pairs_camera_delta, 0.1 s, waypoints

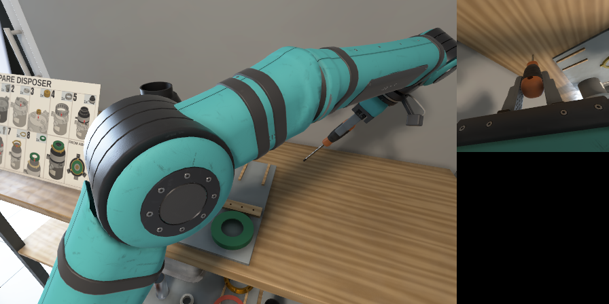R 310 -65 625, -37 53 76, -68 40 -61, 31. Base. Camera 461, 0 -83 -55

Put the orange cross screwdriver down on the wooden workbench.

position x=+3 y=+9 z=+4 rotation rx=-0.1 ry=-0.1 rz=-0.2 grip=-10 | base forward=+0 left=+0 turn_left=+0.0
